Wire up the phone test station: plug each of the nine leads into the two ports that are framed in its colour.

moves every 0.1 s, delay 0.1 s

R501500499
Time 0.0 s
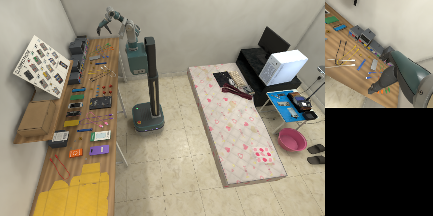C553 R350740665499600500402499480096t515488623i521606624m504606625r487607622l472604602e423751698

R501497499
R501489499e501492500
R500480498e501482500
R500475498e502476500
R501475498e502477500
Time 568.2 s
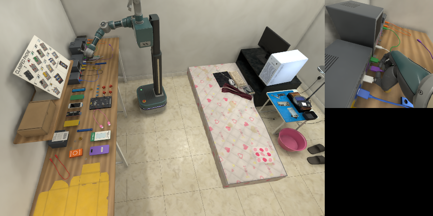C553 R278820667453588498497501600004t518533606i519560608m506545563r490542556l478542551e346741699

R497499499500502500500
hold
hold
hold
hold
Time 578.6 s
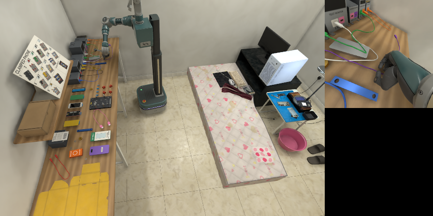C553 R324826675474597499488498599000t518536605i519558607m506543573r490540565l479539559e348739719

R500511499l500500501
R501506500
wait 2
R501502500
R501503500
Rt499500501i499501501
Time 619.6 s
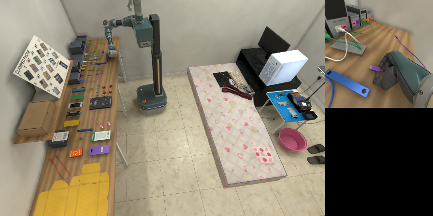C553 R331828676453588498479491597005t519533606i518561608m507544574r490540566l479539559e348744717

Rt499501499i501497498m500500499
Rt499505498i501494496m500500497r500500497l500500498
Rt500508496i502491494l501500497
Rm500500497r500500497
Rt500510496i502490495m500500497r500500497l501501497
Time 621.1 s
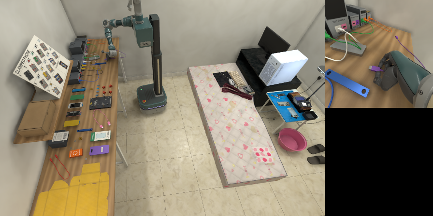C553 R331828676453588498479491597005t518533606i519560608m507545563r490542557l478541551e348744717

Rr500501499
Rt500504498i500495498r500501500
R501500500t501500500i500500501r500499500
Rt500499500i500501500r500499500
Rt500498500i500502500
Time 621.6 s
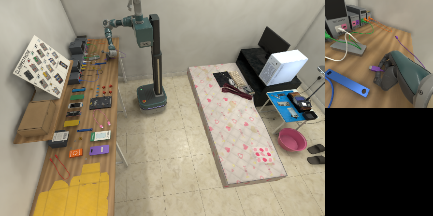C553 R331828676453588498479491597006t519533606i519561609m507545563r490541556l478541551e348744717

Rt500497500i500502499
hold
Rt500498500
hold
Rt499498501
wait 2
R502500499
R503500500
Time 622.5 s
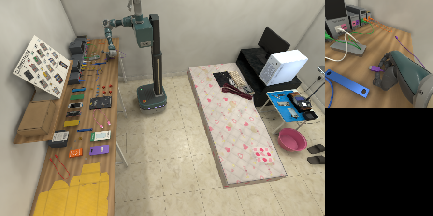C553 R331827676453588498479491597010t518530606i519563608m507545563r490541556l478541551e348744717

R503500500
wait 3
Rt499500500
hold
hold
R501499500500494500500
R500498501500490500500
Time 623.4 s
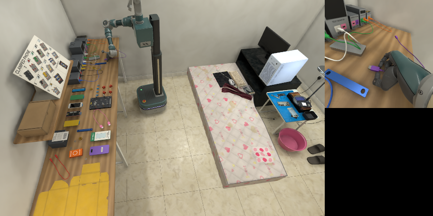C553 R332828676453588498479491597010t518530606i519563608m507545563r490541556l478541551e349743717

R500498501500492500500
Rt500501500i500501500m500499502r500500502l500499501
Rm500499506r500499504
Ri499501500r500499507l501498505
Ri499500500m500500506l501499504
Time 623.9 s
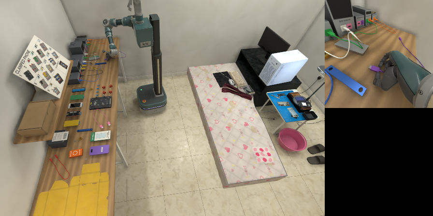C553 R332827676454589493470491595009t518530606i519564608m507544567r490540559l478540552e349742719

Rm500500506r500500504
Rr500500502l500500502
Rr500500502
Rr500500502l500500502
hold
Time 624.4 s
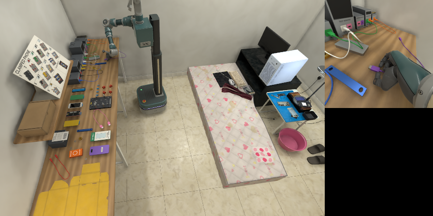C553 R332827676454589494470491595009t518531606i518564608m507544574r490540566l478539558e349742719

Rl500500502
Rt500502501i501497500
Rt500505501i501495500
Rt500504500i501495500
Rt500501500i500499500
Rt500502498i500496498r500500499
Rt501506496i501493495m500500497r500500497l501500497
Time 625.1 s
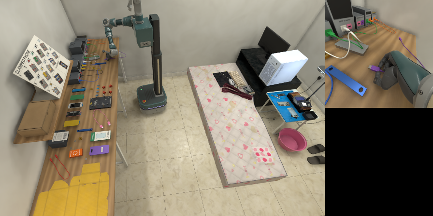C553 R332827676454589494470491595005t518533607i518561608m507544574r490540566l478539559e349742719

Rt501509494i502490494
Rt501509495m500500497r500500497
Rt501510496m500500497r500500497l501501498
Rm500500497l501501498
Rm500500497r500500497l500501498
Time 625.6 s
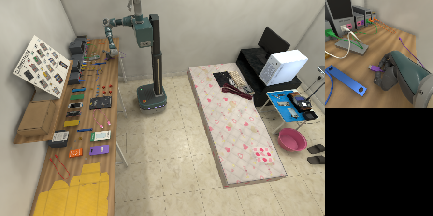C553 R332827676454589494470491595004t518533606i519560607m507544569r490540562l479540556e349742719

Rt501512494i502489494m500500497r500500497l500500498
R501497500t501515492i502486493m500500497l500500498
R501493500i502486492m500500497r500501498l500501498
R498485499t502515492i501485492m500500497r500501498l500501498
R494478497500501500500m500501498
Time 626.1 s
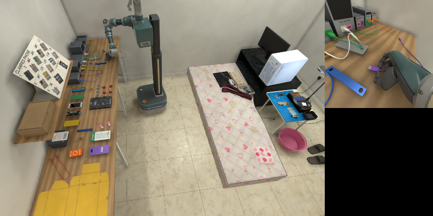C553 R332825677454589494470491595004t517533606i519560608m507544565r490541558l479541552e348740720

R483472494500503500500
R471470491500504500500t501516491r499501499l500501499
R456474487500506500500
R446482485500507500500
R440494485500507500500i503485491r500502499
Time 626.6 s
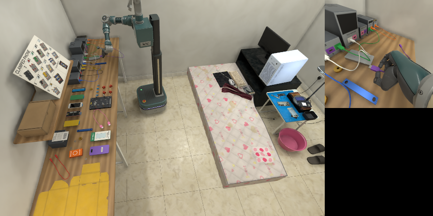C553 R317813673454589497477492597005t518533607i518560608m507545563r490542556l478542551e347732717

R440504487500507501500
R448514490500506501500
R457518492500504501500
R471518495
R482514498
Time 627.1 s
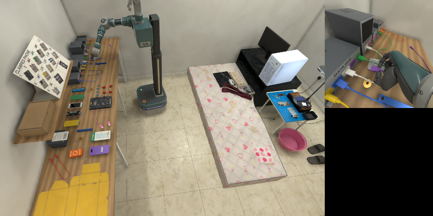C553 R289817668454589502487491599004t517533606i520560608m507545563r490543556l478542551e346738705

R493508500
R499503500
hold
R502500499500500500500
hold
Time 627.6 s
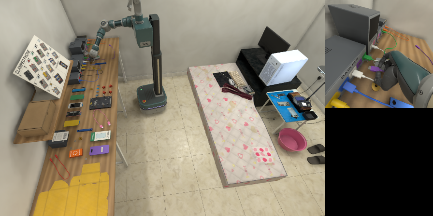C553 R286821668454589502487491599004t517533606i520560608m507545563r490543556l478542551e346739703

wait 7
R498499499498502501500
R494499498497504501500
R490499497495506501500
R487498497493507502500
R488498498494507502500
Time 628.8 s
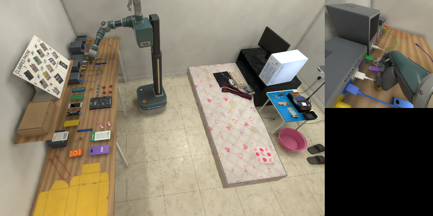C553 R283820667453588500493496600004t517534606i520560608m507545563r490543556l478542551e346741702

R492499499496505502500
R496499498497503501500
hold
R501499499500500500500
hold
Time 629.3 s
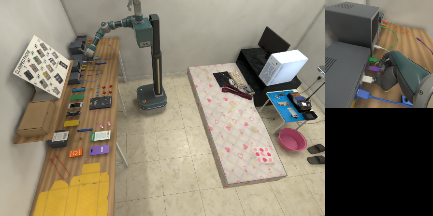C553 R280820667451587498500502600004t517533606i520560608m507545563r490543556l478542551e346741701

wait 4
R500500500
R498500499501500499500
R496500499
R496499499500501499500
R496499500500502500500
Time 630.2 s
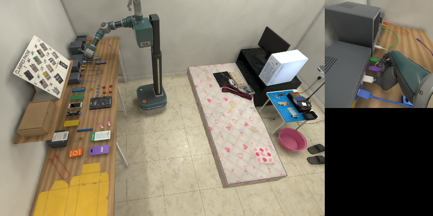C553 R278820667452588499500501600004t517533606i520560608m507545563r490543556l478542551e346742699

R496499500500503500500
hold
hold
hold
hold
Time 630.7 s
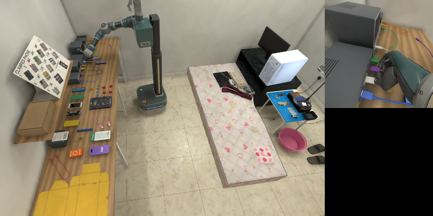C553 R277820667452588501503501600004t516534606i520560608m507545563r490543556l478542551e347742697

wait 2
R497499499500502501500t504523486i503478485r500500501
R495499499501503501500t505527481i504474480
R493499499501504501500t506528480i505474479
R493500499501504501500i506473478
Rr500500499
R494501501500502500500
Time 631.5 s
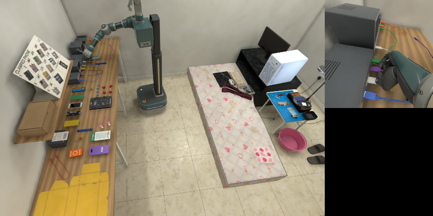C553 R276820666452587504508499600003t513535605i518561609m507545563r490543556l478542551e347744692

hold
R495501501
hold
hold
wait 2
R494501501498494500500
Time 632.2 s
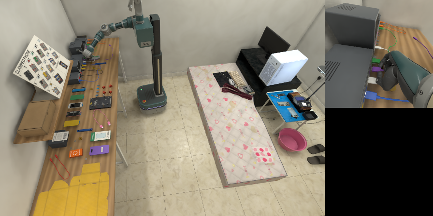C553 R276820666452588504508500600003t513536605i518562609m507545563r490543556l478542551e347744692

R494501502495488500500
R494500501495490500500
R495500501
hold
hold
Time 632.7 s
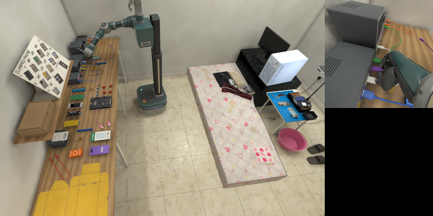C553 R276820666453588496499504600003t514536605i518561609m507545563r490543556l478542551e346742699

hold
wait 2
R494500500500501501500
R494499500501504501500
R494498500
hold
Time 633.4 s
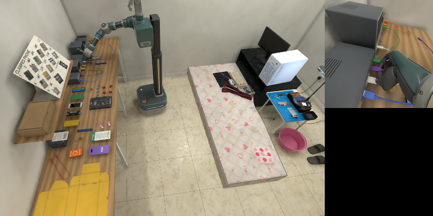C553 R276820666452588499503503600002t514536605i518561609m507545563r490543556l478542551e347743696

hold
hold
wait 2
R494498500501501501500
R493497500501502501500
hold
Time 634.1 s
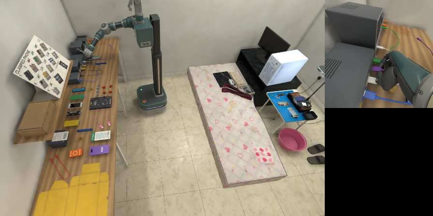C553 R275820666452588501504502600002t514536605i518561609m507545563r490543556l478542551e347743695

hold
hold
hold
hold
hold
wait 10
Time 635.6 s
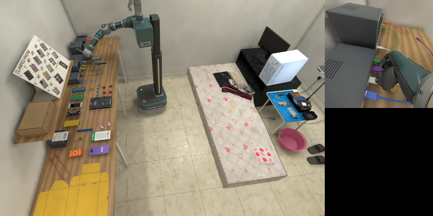C553 R275820666452588501504502600002t514536605i518561609m507545563r490543556l478542551e347743695

hold
hold
hold
hold
hold
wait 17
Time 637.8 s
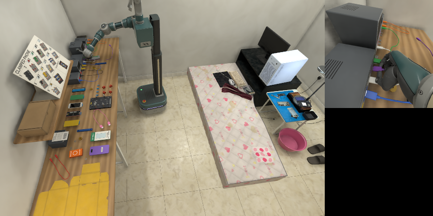C553 R275819666452588501504502600002t514536605i518561609m507545563r490543556l478542551e347743695

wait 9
R495498501500501500500
R494498501501502500500
R494498501
hold
hold
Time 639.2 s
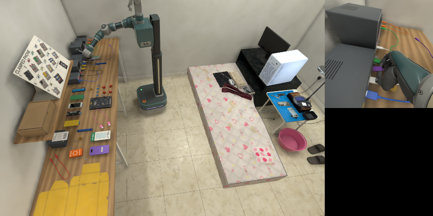C553 R275819666453588502506501600002t514536605i518561609m507545563r490543556l478542551e347744693

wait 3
R498499500t506523485i506473480r500500501l500499501
R501500500t505513494i504483490m500499505r500499504l501498502
R501500500500500501500t504499500i501497497m500498508r500498507l501499505
R501499500t503494502i500503499m500500507r500498508l500498505
R503499500503496499500t503494502m499500506l500499504
R505499502505492496500t502494502i499503500m500500502r500499504
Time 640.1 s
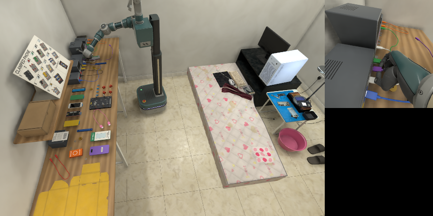C553 R275820666452588503504499600007t518532606i518563608m507544571r490541564l478539556e347743694

R508500503506490494500i500502500m500500502r500500503l500500502
R509501503505490493500i500502500m500500502r500500501
R510503502503491493500l500500502
R509502502501494493500
R506501501500497496500t499501500l501500501
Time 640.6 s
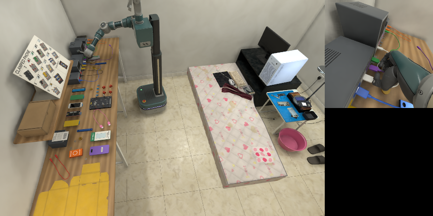C553 R279820667462593502489494599011t519528607i518565608m506544574r490540566l478539559e346741698

Rt499504498i500498499
R501500499500499500500t500508497i501494498m500500497r500500497l501500498
Rt500511495i502490496
Rm500500497r500500497l501500497
Rt499505498i500496499m500500497r500500497l501500498
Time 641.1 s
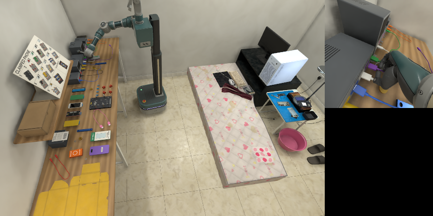C553 R280821667464593501487494599000t519537604i520557604m506544571r490540563l479539557e346741699

Rt499501500i499500501m500500497r500500497l500500498
Rt499498502i499503503m500500497r500500497l500500498
Rt499497503i499504503m500500497r500500497l500500498
Ri500502502m500500499r500501500l500501500
Rt500499501m500500502r500501502l500500502
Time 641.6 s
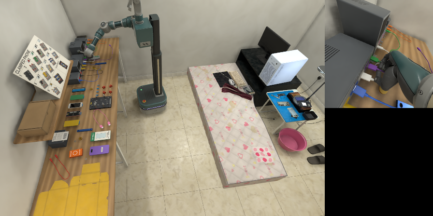C553 R280821667464593501487494599001t518535606i518559607m506544567r490540560l479540554e346741699

Rm500500504r500500503l500500503
Rm500500504
R502500499500500498500r500500502l500500502
R501500499498500496500m500500502r500500502
R501500499497500494500t499498500i499502500m500500503l500500502
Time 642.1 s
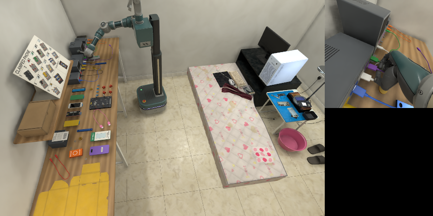C553 R280821667466594500487495599001t518535606i519559607m506543572r491540564l479540558e346741699

R501500500497500493500r499500502
R501500500t500497500i499502500
R501500499500500498500t500498501i499502501
R502500499t500498501r500500501
Rl501499501
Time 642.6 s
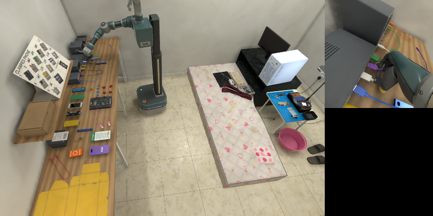C553 R280821667473596498487499599004t518533606i518561608m506543574r490540566l478540559e346741699

Rt500504500i501495500
R501500500
Ri501495500
Ri501495500
Rt500502500i500495500
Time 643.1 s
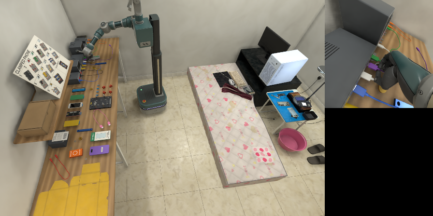C553 R280821667473596498487499599000t518536607i519555608m506543574r490540566l479539560e346741699

Rt500502500i500497500
Rt500503498i500496498r500500499l500500499
Rt501511494i502490493m500500497r500500497l500500498
Rt502516490i504484489l501500497
Rt502516490m500500497r500500497
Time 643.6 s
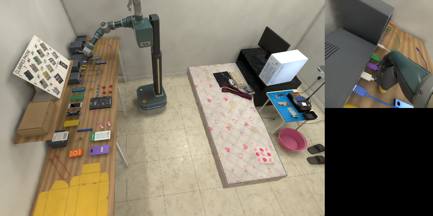C553 R280821667473596498487499599000t518538606i520552607m506543572r490540564l479539558e346741699

Rm500500497r500500497l501500497
Rm500500497r500500497
Rm500500497r500500497l500500498
Rm500500497r500500497l500500498
Rm500500497l500501498
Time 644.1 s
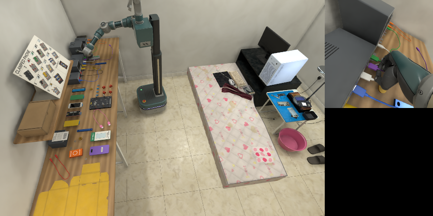C553 R280821667473596498487499599000t518538605i519552607m507544567r490540559l479539554e346741699

R501500499
R500501500m500500497r500501498l500501498
R500501500500501500500
hold
Rm500501499r500501499l500501499
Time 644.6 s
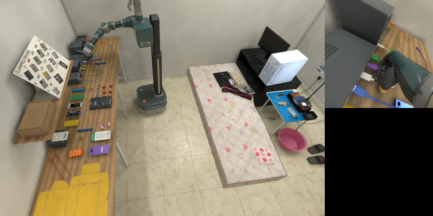C553 R280822667473596498488499599000t518538605i519552607m507544564r490541557l479540552e346741698

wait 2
R498500499r499501499l500501499
R496500499500501500500
R495499499500503500500
R493499498500504500500
R492499498500503500500
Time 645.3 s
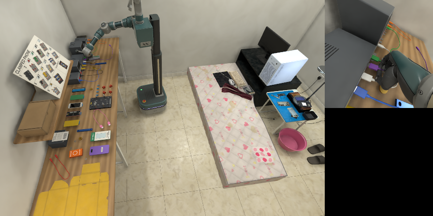C553 R279822668473596499491499600000t517540603i519551606m507545563r490542556l478542551e347742696

R493499498500503500500t503514493i503487491r500501500
R496498499500503500500
Ri503486491
Rt503514492i503486490
R498500500
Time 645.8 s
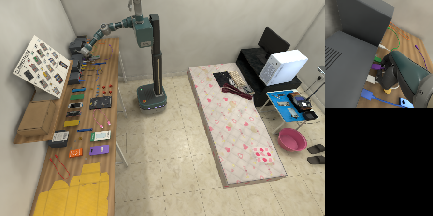C553 R277821667473596500495499600000t516541605i519549607m507545562r490543556l478542550e347743693

Rt503515491i503486489
Rt503514492i503487490l500500501
R500500500t503507495i502494494m500500502r500499502
R501499499t502496501i499507499m500499508r500499503l501498505
Rt501490502i498514501m500499507r500499506l501497507
R501498499t501497502i499506501m499499510r500499505l501498504
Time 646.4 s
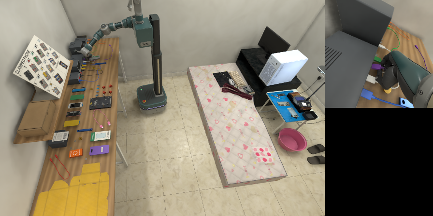C553 R277821666473596500495499600000t517539605i519554606m507544568r490542559l478540555e347743693

R502497500501499502500t501492502i498510502m499500508
R503495500501498504500t501493501i499507500r500500502l500500502
R505492500502497505500t501488502i499510499m500501505r500500502
R506490501502497506500t501492501i499506499r500500502
R507490499502497506500t500497500i500504499r500500502l501500502
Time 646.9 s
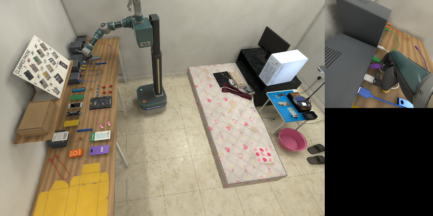C553 R278819667467594500491496600016t518526608i517569608m506544577r490541564l478539558e346740697

R507492499502497506500t499501499i500500499m500500499l501500501
R506493499502497505500i500498500r500499501
R505494499501498504500i500497500m500500498r500499501
Rm500500498
R502498499
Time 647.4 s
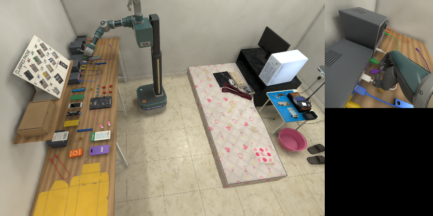C553 R280816666459591501488493599014t517527607i517567608m506544575r490540566l479539560e346738700

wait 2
R503496500t500503500i500496500
R506492501501500500500t501504500i501495500
R512486502
R519484503501500499500t500503500i500497500
R528484505501500498500i500498500
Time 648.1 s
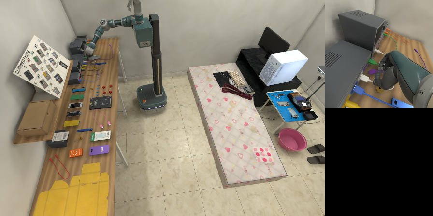C553 R283812667460591502488493599008t518531607i518562608m506544574r490540566l479539560e345734704

R537486507501500496500t500502499i500498500
R544490508500500495500t500499499i500498499
R548495509499500494500t501504497i501494497m500500497r500501498l500500498
R550502509499500494500t500501500i500499500m500499500r500501500l500499500
R549508509499501495500t501505498i501495498m500500499r500500499l500500499e503500518
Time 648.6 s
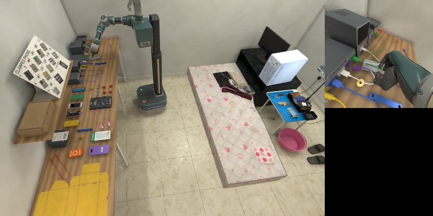C553 R304807671466594501487494599003t518534605i519558606m506544573r490541565l479539559e347730715

R547514508499501495500t500500502i500502502m500500502r500500501l500500501
R543518508499500496500
R539519507499500496500i499503502r500500501
R533517506
R524512504500500498500
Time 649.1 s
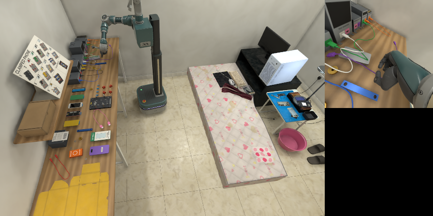C553 R326815674473596499487497599002t518535607i518560608m506543574r490541566l478539559e348734721

R516508503500500498500
R508503501
hold
hold
hold
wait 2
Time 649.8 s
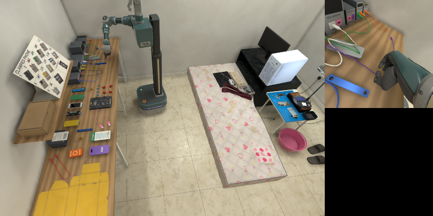C553 R331818676474597499487498599003t518534607i518560608m506543574r490541566l478539559e348735721

hold
R497504499500503500500
R492509499500507500500
R489515499499510500500
R488518499499510501500
R492518500500507501500
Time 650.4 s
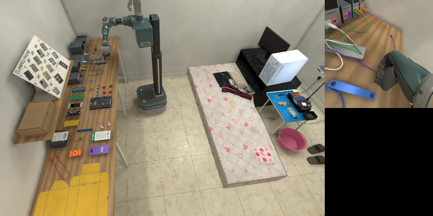C553 R326824676474597501500499600003t518534607i518560608m506543574r490541566l478539559e348739719

R497515499
R500510500
R501506500
hold
hold
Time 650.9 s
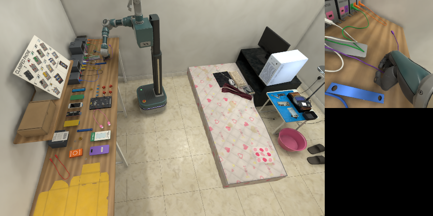C553 R325828676474596502501498600003t518534606i518560608m506543574r490541566l478539559e348742717

R501502500t499499500
R501503500
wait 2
Rt499502501i500498501
Rt499504501i500496501
hold
Rt500503500i501495500
Ri501495500
hold
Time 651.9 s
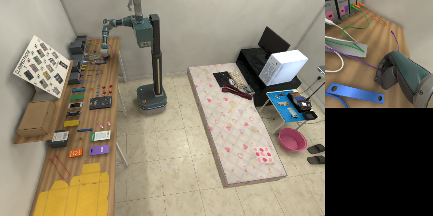C553 R325828676474596502501498600000t517538606i519555608m506543574r490540566l478539559e348742717

Rt500501501i500496500
Rt500503501i500496500
hold
Rt500501500i500498499
R502503499t501503498i501496497m500500499r500500499
Rt501506496i502493495m500500497r500500497l501500497
